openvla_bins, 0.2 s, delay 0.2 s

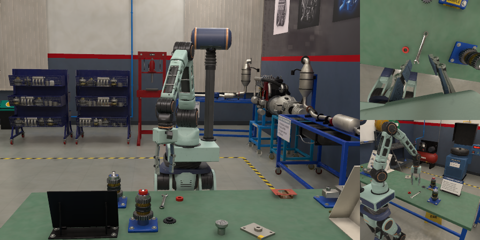R -69 216 1657, -3 99 15, -86 6 -51, 56. Base. Camera 628, 2 -99 -16

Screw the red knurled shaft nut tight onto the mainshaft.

145 151 136 128 100 124 104 128 128 128
